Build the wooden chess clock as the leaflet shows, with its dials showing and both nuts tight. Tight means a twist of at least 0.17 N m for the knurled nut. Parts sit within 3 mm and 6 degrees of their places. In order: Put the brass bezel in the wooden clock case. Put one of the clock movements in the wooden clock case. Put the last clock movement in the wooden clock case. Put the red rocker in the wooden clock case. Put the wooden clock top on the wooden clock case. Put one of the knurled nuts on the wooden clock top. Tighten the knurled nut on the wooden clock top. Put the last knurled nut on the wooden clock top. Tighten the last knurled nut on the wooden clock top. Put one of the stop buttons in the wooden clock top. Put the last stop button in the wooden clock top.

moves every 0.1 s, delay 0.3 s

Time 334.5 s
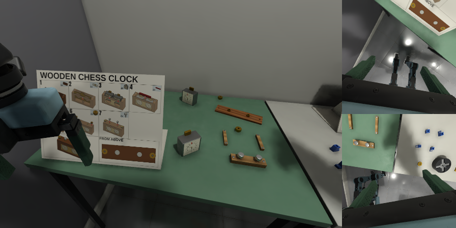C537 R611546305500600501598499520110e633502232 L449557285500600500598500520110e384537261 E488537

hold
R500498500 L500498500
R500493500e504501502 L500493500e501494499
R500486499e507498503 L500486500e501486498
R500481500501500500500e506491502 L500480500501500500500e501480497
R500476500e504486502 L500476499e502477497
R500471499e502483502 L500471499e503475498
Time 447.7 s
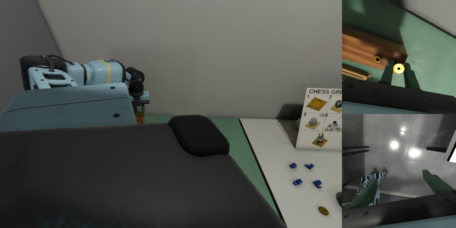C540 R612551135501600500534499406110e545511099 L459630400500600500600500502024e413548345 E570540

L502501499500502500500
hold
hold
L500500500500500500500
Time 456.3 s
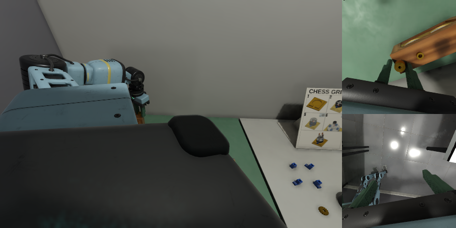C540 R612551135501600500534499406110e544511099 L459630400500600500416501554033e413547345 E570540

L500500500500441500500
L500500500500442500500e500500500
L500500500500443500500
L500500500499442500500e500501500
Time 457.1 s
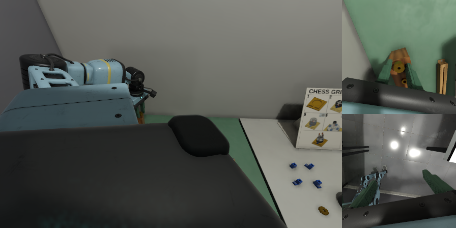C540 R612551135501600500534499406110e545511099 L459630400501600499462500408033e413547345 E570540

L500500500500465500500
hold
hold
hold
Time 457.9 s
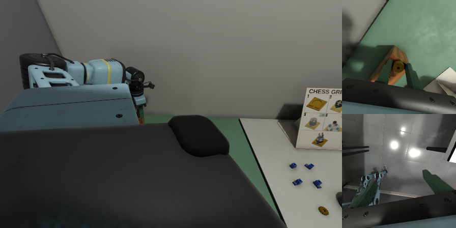C540 R612551135501600500534499406110e545511099 L459630400500600500540500408033e413546345 E570540

L500500500500558500500
L500500500500558499500e499501499
L500500500500558499500
L501500501500558500500e500502500
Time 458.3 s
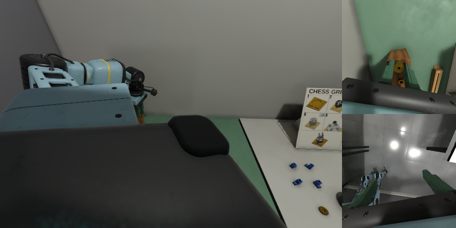C540 R612551135501600500534499406110e544511099 L459630400500600500458500409024e413547345 E570540

L501500501501558500500
L501500501501558499500e499502500
L501500501500557499500
L501500501500558499500e500501500
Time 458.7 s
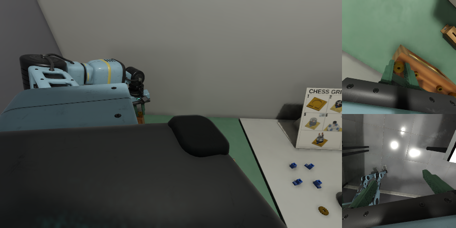C540 R612551135501600500534499406110e545511099 L459630400500600499403500474024e413547345 E570540

L502500501500559499500
L502500501500558499500e500502500
L502500501500558499500
L503500501500557499500e499502499
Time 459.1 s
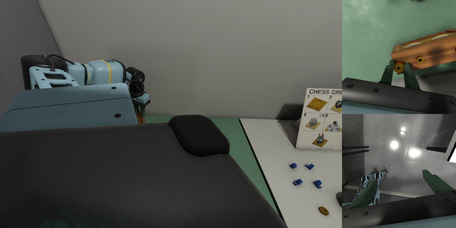C540 R612551135501600500534499406110e545511099 L459630400500600499418500557024e413547345 E570540

L503500500500559499500
L503500500500558499500e500502500
L503500500500557499500
L503500499500558499500e500502500
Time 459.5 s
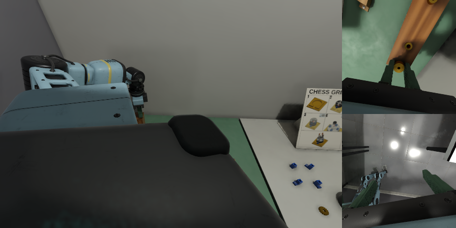C540 R612551135501600500534499406110e545511099 L459630400499600499490500600024e413548345 E570540

L503500499500559499500
L503500499499559499500e500502500
L503500499499558499500
L502500499499558499500e500502500
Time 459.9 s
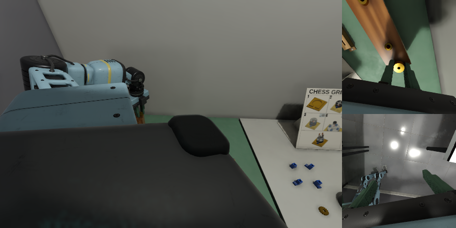C540 R612551135501600500534499406110e545511099 L459630400499600500569500572024e413548345 E570540

L502500499500559499500
L502500499500554499500e500501500
L501500499500534500500
L501500499
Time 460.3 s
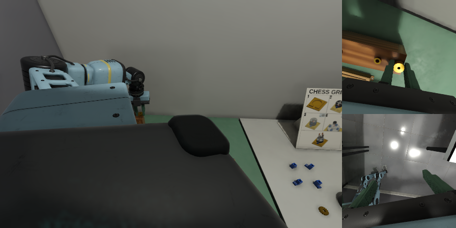C540 R612551135501600500534499406110e545511099 L459630400500600500600500493024e413548345 E570540

hold
hold
L501500499500477500514
L501500499500453500509e500501500
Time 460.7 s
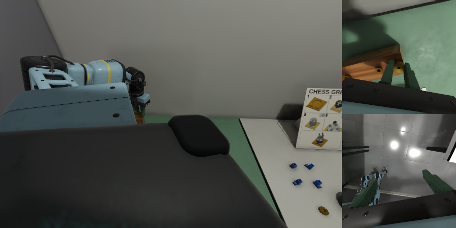C540 R612551135501600500534499406110e545511099 L459630400500600500589500454024e413548345 E570540

L501500499499443500500
L500500500499442500500e500501500
L500500500500443500500
L500500500500444500500e499501499
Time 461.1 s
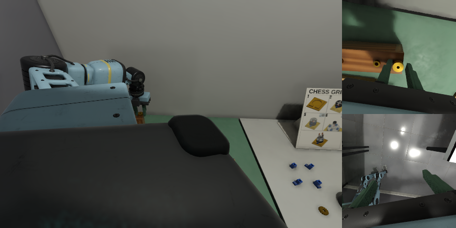C540 R612551135501600500534499406110e545511099 L459630400500600500600500497033e413548345 E570540

L499500500500444500500
L500500500500443500500e500501500
L500500500500443501500
L500500500500443501500e500501500
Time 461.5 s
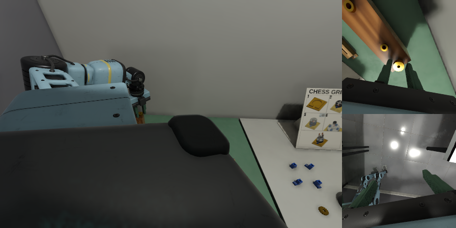C540 R612551135501600500534499406110e545511099 L459630400501600499568500574033e413548345 E570540

L500500500500444500500
L500500500500443500500e499500499
L500500500500443500500
L500500500500443500500e500500500
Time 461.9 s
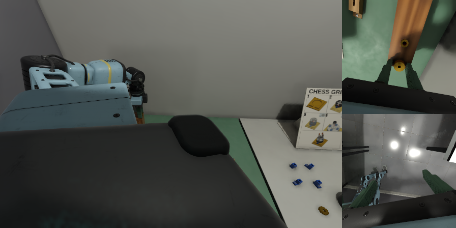C540 R612551135501600500534499406110e545511099 L459630400500600499489501599033e413548345 E570540

L500500500500443500500
L500500500500443501500e500501500
L500500500500444501500
L500500500500443500500e500500500
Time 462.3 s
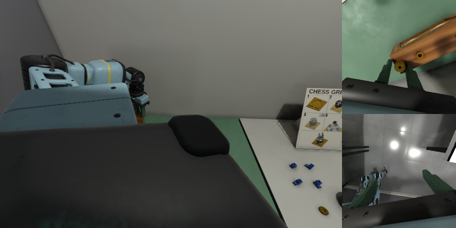C540 R612551135501600500534499406110e545511099 L459630400501600499417501556033e413547345 E570540

L500500500500443500500
L500500500500443500500e500500500
L500500500500443500500
L500500500500444500500e500501500
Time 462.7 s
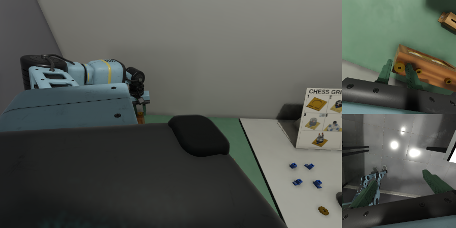C540 R612551135501600500534499406110e545511099 L459630400500600500403500475033e413547345 E570540

L500500500499444500500
L500500500499442500500e500501500
L500500500500444501500
L500500500500462501500
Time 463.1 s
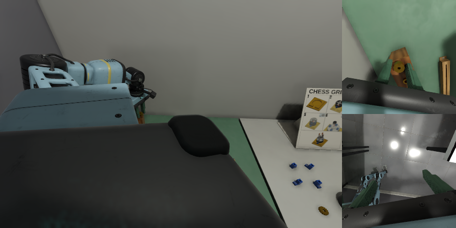C540 R612551135501600500534499406110e545511099 L459630400501600500455500411033e413547345 E570540

L500500500500485500500
hold
hold
L500500500500524500485e499503499
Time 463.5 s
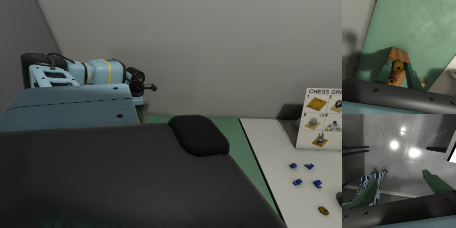C540 R612551135501600500534499406110e545511099 L459630400500600500519500402033e413546345 E570540

L500500500500548500500
L500500500500556500500e500502500
L500500500500556500500
L500500500500557500500e500502500
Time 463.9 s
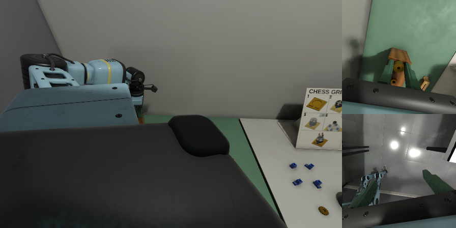C540 R612551135501600500534499406110e545511099 L459630400500600500495500400025e413547345 E570540

L500500500500557500500
L501500501500557499500e500501500
L501500501500558499500
L501500501500557499500e499502499
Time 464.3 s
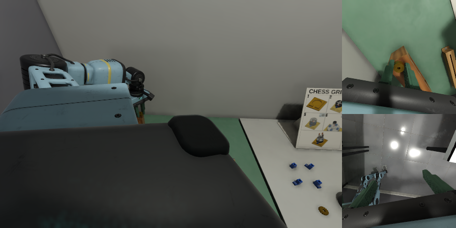C540 R612551135501600500534499406110e545511099 L459630400500600499422500437024e413547345 E570540

L501500501501557499500
L502500501501557499500e499502499
L502500501500557499500
L502500501500557499500e500501500
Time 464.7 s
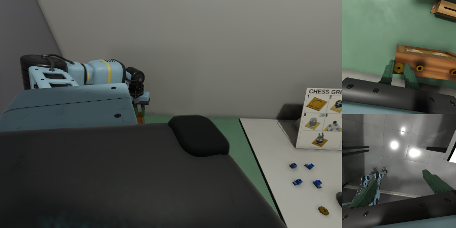C540 R612551135501600500534499406110e545511099 L459630400500600499402500518024e413547345 E570540

L502500501500557499500
L502500501500557499500e500502500
L503500500500557499500
L503500500500557499500e500502500
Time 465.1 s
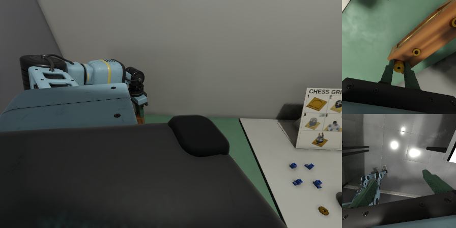C540 R612551135501600500534499406110e545511099 L459630400500600499449501586024e413547345 E570540

L503500500500557499500
L503500500500557499500e500502500
L503500499500557499500
L503500499500557499500e500502500
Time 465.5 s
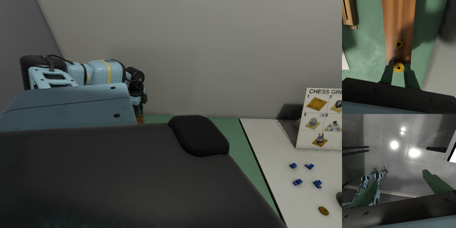C540 R612551135501600500534499406110e545511099 L459630400500600500531501595024e413547345 E570540

L502500499500558499500
L502501499500558499500e500502500
L502501499500557500500
L502500499499556500500e500502500
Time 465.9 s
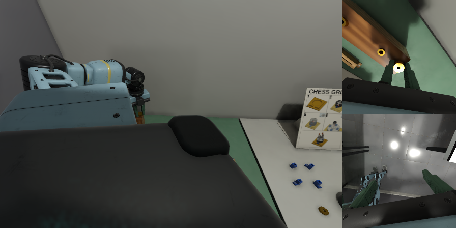C540 R612551135501600500534499406110e545511099 L459630400500600500592500539024e413548344 E570540

L502500499499538500500
hold
L501500499500503499500
hold
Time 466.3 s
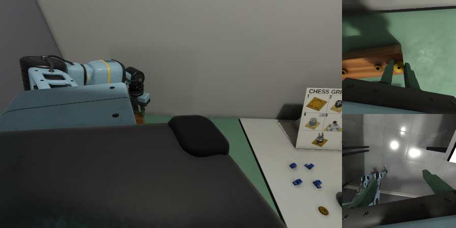C540 R612551135501600500534499406110e545511099 L459630400500600500591500460024e413548344 E570540

hold
L501500499499476500515
L501500499499452500509e500500500
L501500499500443500500
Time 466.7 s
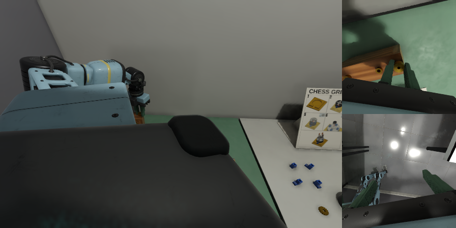C540 R612551135501600500534499406110e545511099 L459630400500600500588500453024e412548344 E570540

L500500500500443500500e499500499
L500501500500443500500
L500501500500443500500e500501500
L500500500500443500500
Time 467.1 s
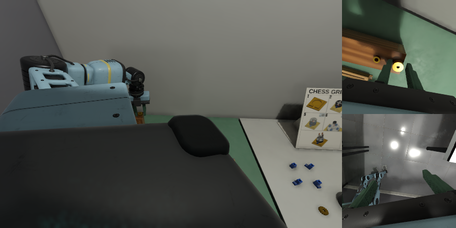C540 R612551135501600500534499406110e545511099 L459630400500600500598500518033e413548345 E570540

L500499500500443500500e500501500
L500500500500443500500
L500500500500443500500e500501500
L500500500500444500500
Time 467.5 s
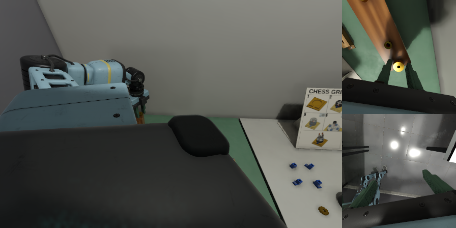C540 R612551135501600500534499406110e545511099 L459630400500600500551500586033e413548345 E570540

L499500500500444500500e500500500
L500500500499443500500
L500500500499443500500e500501500
L500500500500443501500
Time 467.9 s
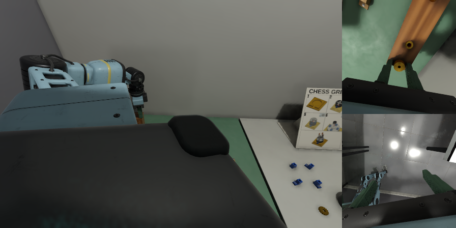C540 R612551135501600500534499406110e544511099 L459630400500600500469500595033e413547345 E570540

L500500500500443501500e499500499
L500500500500444500500
L500500500500443500500e499500499
L500500500500443500500
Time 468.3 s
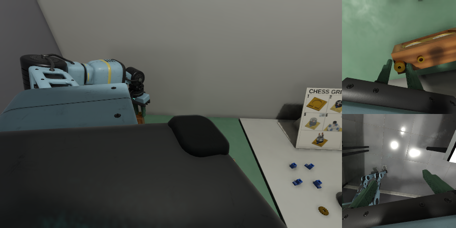C540 R612551135501600500534499406110e545511099 L459630400500600499408500538033e413547345 E570540

L500500500500443500500e500500500
L500500500500444501500
L500500500500443501500e500501500
L500500500500443500500
